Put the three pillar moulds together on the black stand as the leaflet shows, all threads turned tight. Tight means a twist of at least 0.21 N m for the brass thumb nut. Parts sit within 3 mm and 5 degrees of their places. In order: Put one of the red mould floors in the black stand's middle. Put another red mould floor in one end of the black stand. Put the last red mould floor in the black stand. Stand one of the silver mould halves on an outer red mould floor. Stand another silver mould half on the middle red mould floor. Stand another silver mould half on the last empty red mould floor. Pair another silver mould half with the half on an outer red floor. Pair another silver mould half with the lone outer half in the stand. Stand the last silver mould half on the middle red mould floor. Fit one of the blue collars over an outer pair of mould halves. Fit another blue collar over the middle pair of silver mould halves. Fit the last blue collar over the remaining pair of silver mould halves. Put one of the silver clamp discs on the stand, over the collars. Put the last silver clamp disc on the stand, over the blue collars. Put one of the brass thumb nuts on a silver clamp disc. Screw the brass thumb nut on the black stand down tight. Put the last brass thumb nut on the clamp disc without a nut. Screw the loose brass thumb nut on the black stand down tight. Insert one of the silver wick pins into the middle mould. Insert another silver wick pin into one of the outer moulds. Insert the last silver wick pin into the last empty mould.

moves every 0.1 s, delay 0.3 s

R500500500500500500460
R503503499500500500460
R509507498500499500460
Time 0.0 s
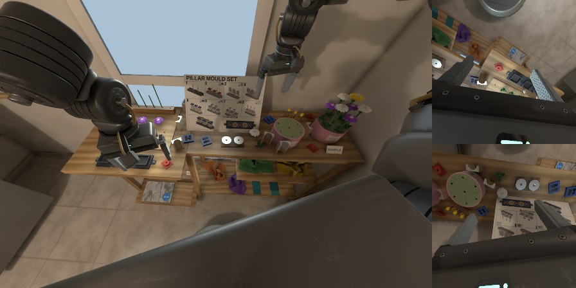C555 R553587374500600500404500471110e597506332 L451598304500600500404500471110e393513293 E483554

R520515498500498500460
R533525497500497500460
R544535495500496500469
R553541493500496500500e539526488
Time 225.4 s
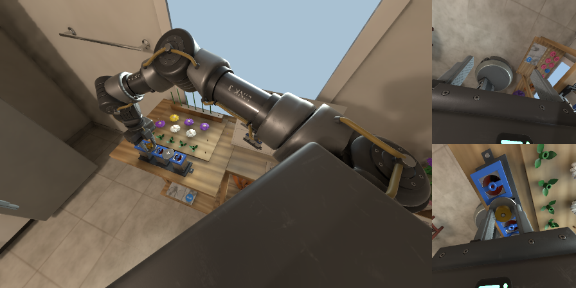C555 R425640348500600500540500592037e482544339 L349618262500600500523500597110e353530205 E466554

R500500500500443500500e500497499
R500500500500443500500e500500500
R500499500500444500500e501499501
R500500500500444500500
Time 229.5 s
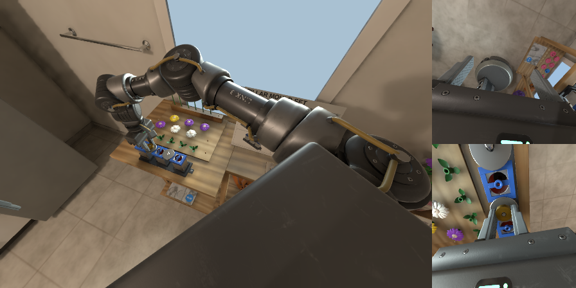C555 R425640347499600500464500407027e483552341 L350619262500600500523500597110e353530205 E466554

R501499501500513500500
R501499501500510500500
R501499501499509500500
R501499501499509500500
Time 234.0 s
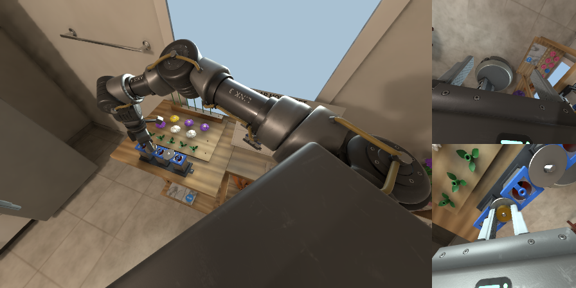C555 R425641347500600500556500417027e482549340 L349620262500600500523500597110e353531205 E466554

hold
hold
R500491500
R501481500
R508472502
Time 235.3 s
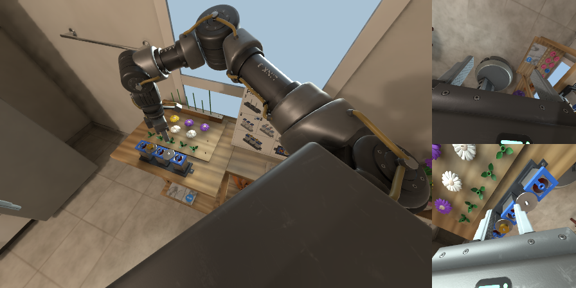C555 R452628355499600501545501411038e510538359 L349620262500600500523500597110e353531205 E466554

R566500516500508499500
R566500517499509499500e564499509
R563501516500508500500e563499504
R552501513500507500500
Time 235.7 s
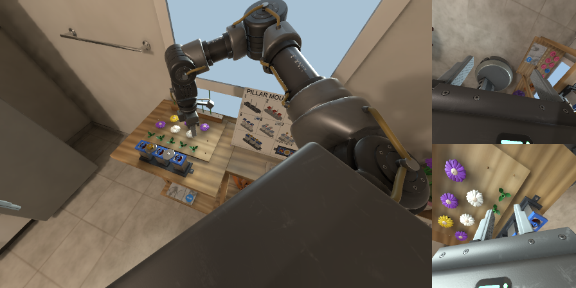C555 R481628362500600501534501406038e538537368 L349620262500600500523500597110e353531205 E466554

R539500509500505499500
R522499506500503499500
R509500503
hold
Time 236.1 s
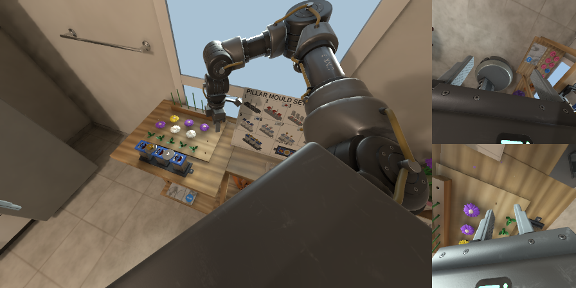C555 R504628368499600500523500403038e560538368 L349620262500600500523500597110e352531205 E466554

R500500500
hold
hold
B500500497
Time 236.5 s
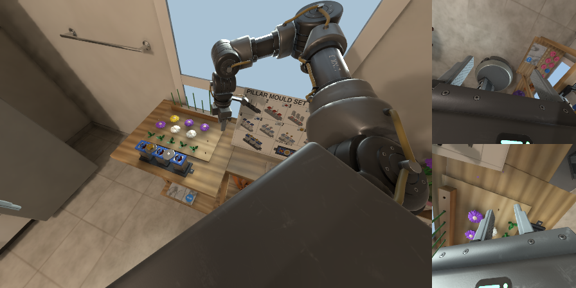C555 R507628369500600500522500403038e563538368 L350620262500600500523500597110e353531205 E466554

B500500488
B500500474
L501499502 B500500460
R503501501 B500500449
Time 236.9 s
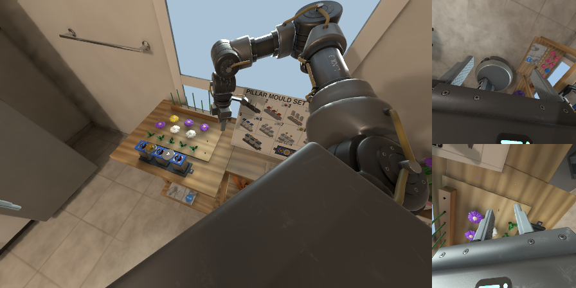C555 R506628369500600500522500403038e562538369 L349620262500600500523500597110e353531204 E466554

L502499502 B500500441
R502500500 B500500434
L501500500 B500500428
B500500426
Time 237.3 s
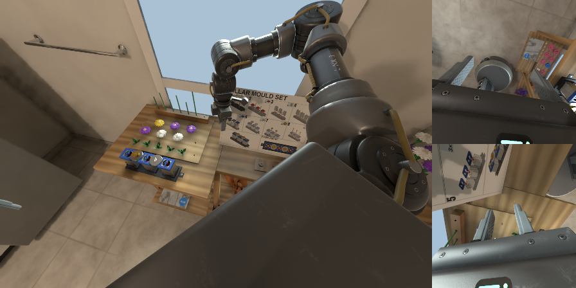C555 R507628369500600500522500403038e560538369 L350620263500600500523500597110e353531202 E466554

R501500500 B500500427
B500500429
B500500434
B500500442
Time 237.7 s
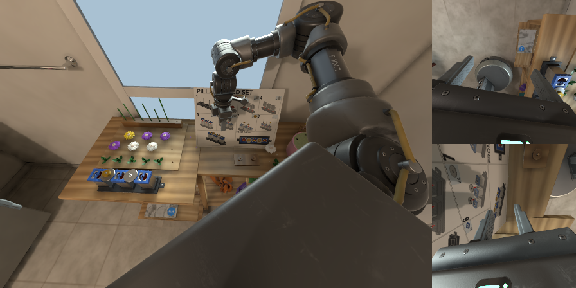C555 R507628369500600500522500403038e564538368 L350620263500600500523500597110e353531205 E466554

R499499499 L499500498 B500500451
B500500463
R498499499 B500500476
L499500498 B500500489
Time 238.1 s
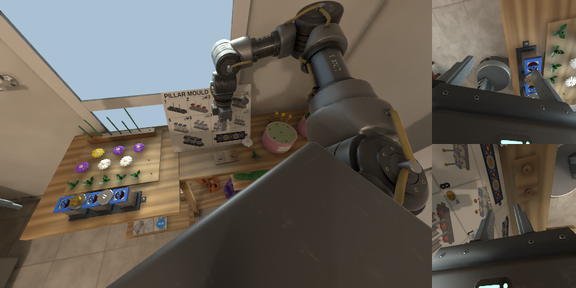C555 R507628369500600500522500403038e563538368 L350620263500600500523500597110e352531205 E466554

R498500499
L499501498
hold
hold
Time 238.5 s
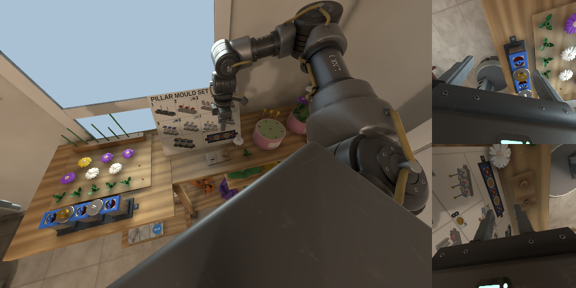C555 R506628369500600500522500403038e563538368 L349620262500600500523500597110e352531205 E466554

hold
R507491504500505500506e506489497
R515483509500511500500e515482494
R529481518500521500500e529487492
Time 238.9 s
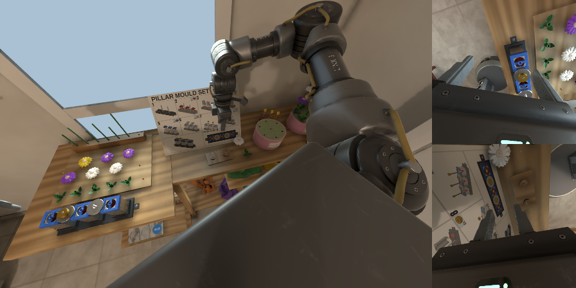C555 R506628369500600500522500403038e563538368 L350620262500600500523500597110e353531205 E466554

R542486526500529500500e539497491
R553492533500536500500e544499488
R557498535500540500500e540500487
R557500536500541500500e537504487
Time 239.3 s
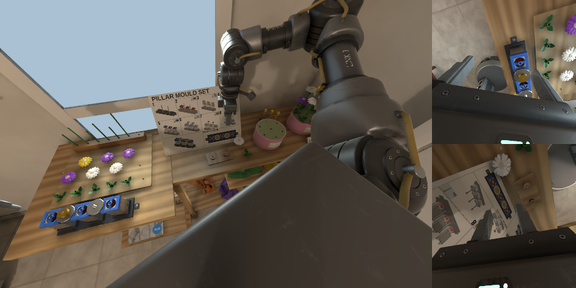C555 R518621377500600500493500400044e575533365 L350620262500600500523500597110e353531205 E466554

R556500536500541500500e531509489
R557500536500541499500e526510490
R558501536500541499500e520509492
R558505537501541499500e513508495
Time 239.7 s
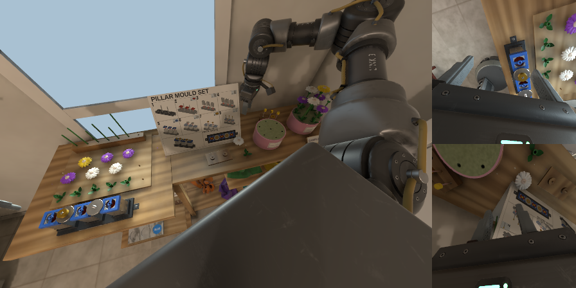C555 R542621392499600499437499422044e591535360 L349620262500600500523500597110e352531205 E466554

R558511537501541499500
R556522536501541499500
R553534534500538500500
R544544529501531499500
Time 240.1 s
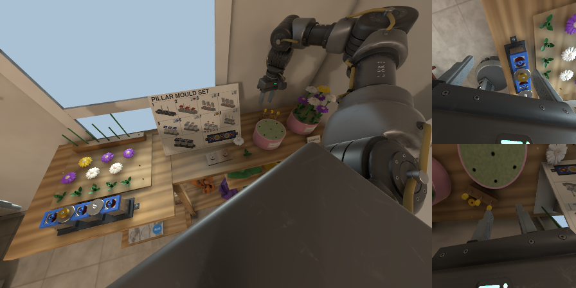C555 R568623408500600499403499474044e597539357 L349620262500600500523500597110e352531205 E466554

R532550522501524499500
R518549513501514499500
R507544506501505499500
R501532502
